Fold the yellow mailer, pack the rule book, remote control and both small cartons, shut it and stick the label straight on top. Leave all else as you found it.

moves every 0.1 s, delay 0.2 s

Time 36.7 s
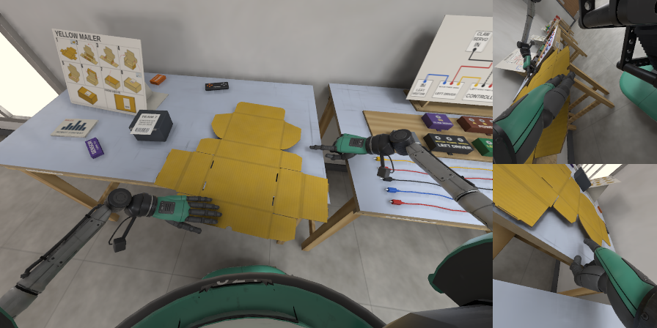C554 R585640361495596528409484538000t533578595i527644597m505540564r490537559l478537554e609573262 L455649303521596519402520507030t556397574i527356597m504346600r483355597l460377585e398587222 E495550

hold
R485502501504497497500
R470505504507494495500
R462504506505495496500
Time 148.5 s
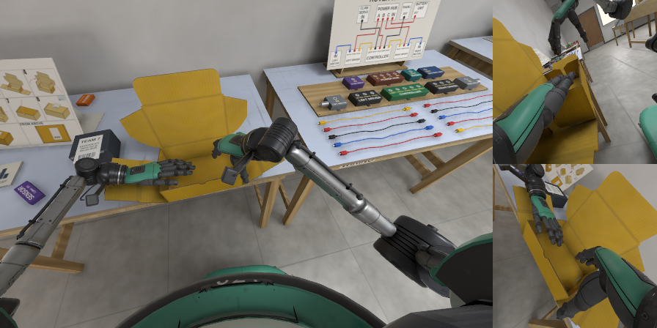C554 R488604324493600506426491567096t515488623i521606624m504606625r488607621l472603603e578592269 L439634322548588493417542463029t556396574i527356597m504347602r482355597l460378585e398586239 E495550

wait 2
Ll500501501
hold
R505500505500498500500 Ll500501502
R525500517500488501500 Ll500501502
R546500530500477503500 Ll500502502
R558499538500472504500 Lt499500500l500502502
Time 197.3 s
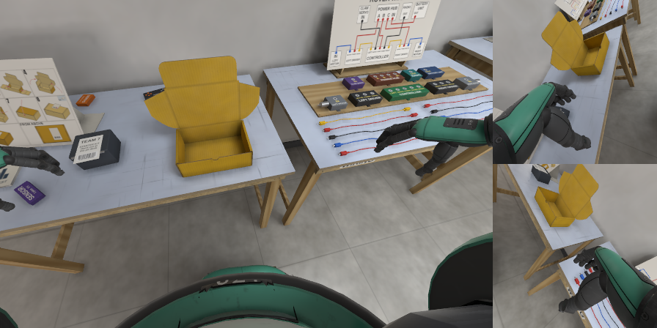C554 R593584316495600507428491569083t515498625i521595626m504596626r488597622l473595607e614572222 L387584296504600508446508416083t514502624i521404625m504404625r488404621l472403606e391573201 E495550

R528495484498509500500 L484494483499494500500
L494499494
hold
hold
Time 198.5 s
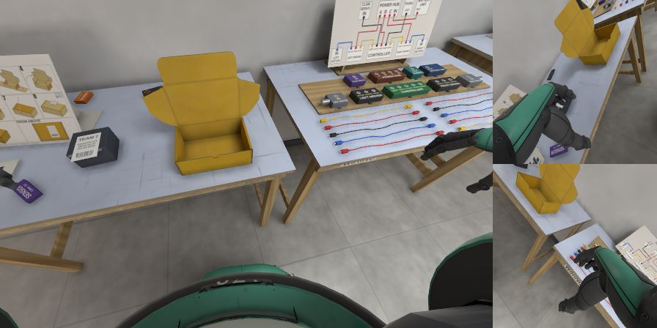C555 R610581306495600506442492581083t515498625i521595626m504596626r488597622l473595607e609576216 L377581284503600508458509410083t514502624i521404625m504404625r488404621l472403606e396576197 E495550

R500522500e495528506 L500522499e503527507
R500521500e496526506 L500520500e503526506
R500521500e496526506 L500521500e503526506
R500521500e496527506 L500521500e504527506
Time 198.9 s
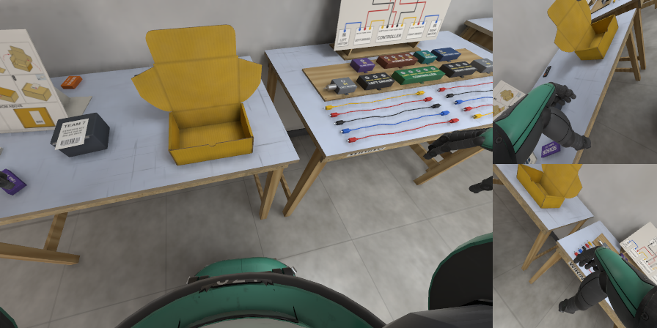C557 R611581302495600506443492581083t515498625i521595626m504596626r488597622l473595607e606578215 L377581280503600507458508410083t514502624i521404625m504404625r488404621l472403606e398578196 E495550

R500520500e496527507 L500520500e503527506
R500517499e497526508 L500516500e502526507
R500510499e499522509 L500510499501500499500e500522507
Re500512506 Le500513505
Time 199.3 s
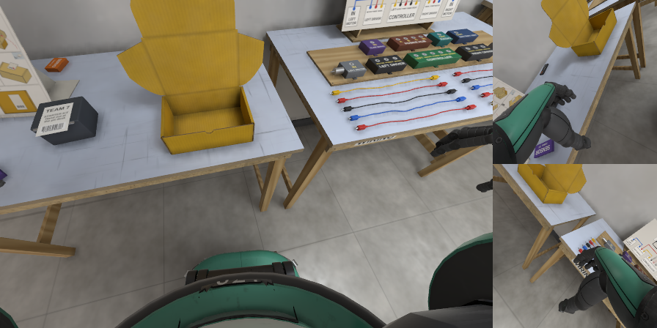C559 R611579297495600506442492581083t515498625i521595626m504596626r488597622l473595607e604579212 L377579276503600507458508410083t514502624i521404625m504404625r488404621l472403606e400578194 E495550

R500499500
hold
hold
L500501500
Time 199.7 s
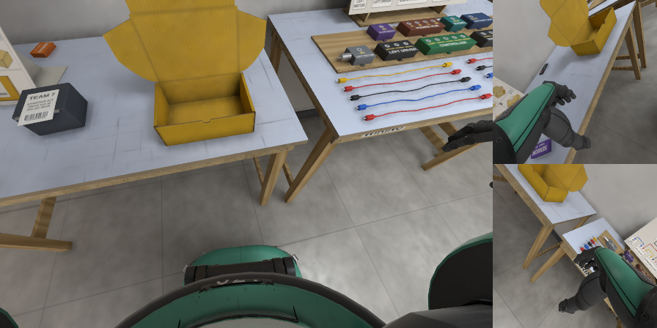C561 R611575294495600507442492581083t515498625i521595626m504596626r488597622l473595607e604578212 L378575273504600508458509410083t514502624i521404625m504404625r488404621l472403606e400578193 E495550

B500501500
B500505503
B501511508
B502518514
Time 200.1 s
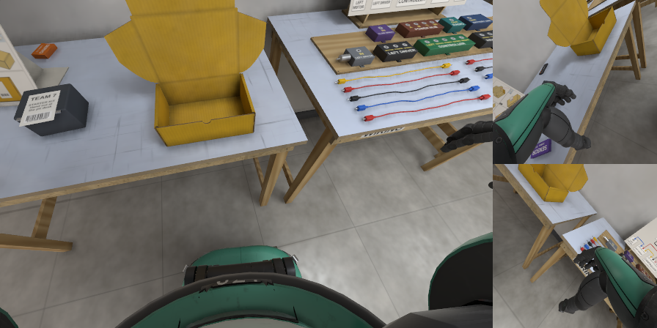C561 R611576295495600506442492581083t515498625i521595626m504596626r488597622l473595607e604578212 L377576273504600508458509410083t514502624i521404625m504404625r488404621l472403606e400578194 E495550

R498499500500500500500 B502525519
B502533524
B502539529
B502545534
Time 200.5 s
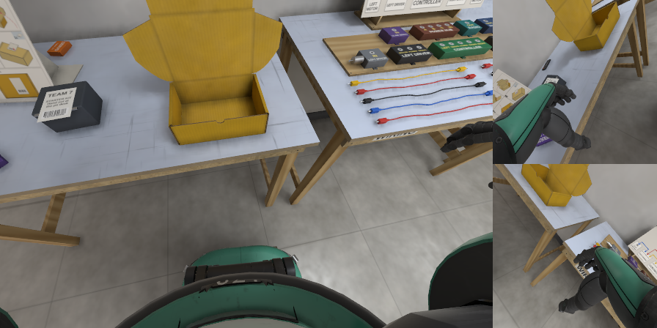C561 R611576295495600506442492581083t515498625i521595626m504596626r488597622l473595607e604578212 L377576273504600508458509410083t514502624i521404625m504404625r488404621l472403606e400578193 E495550

R498499500 B502550538
B502555541
B502559544
B503563547
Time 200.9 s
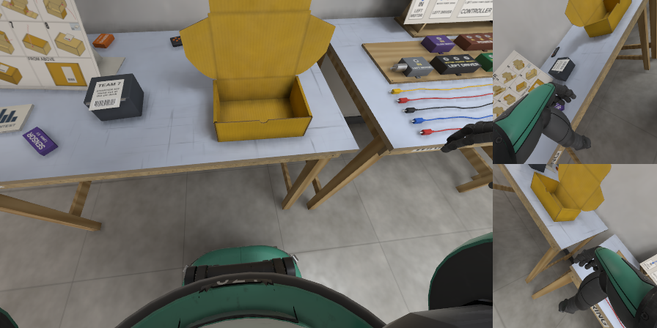C561 R611576295495600506443492581083t515498625i521595626m504596626r488597622l473595607e604578212 L377576273504600508458509410083t514502624i521404625m504404625r488404621l472403606e400578193 E495550

B503565549
B502567550
B502568551
B502568551
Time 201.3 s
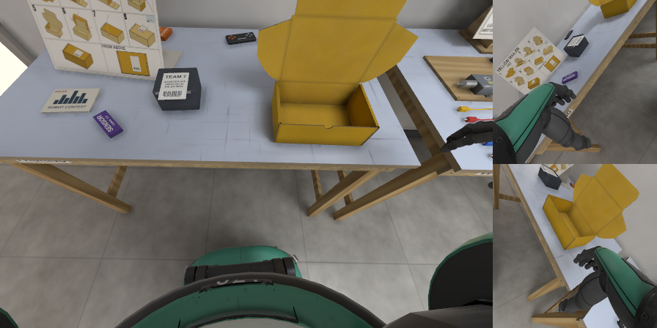C561 R611576295495600506443492581083t515498625i521595626m504596626r488597622l473595607e604578212 L377576273504600508458509410083t514502624i521404625m504404625r488404621l472403606e400578193 E495550

B502568551
B503567549
B503564548
B502561546
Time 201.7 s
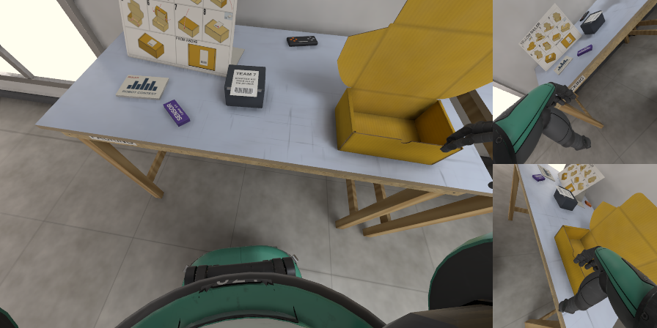C561 R611576295495600506442492581083t515498625i521595626m504596626r488597622l473595607e604578212 L377576273504600508458509410083t514502624i521404625m504404625r488404621l472403606e400578193 E495550

B502557543
B503553539
B502548536
B502542532
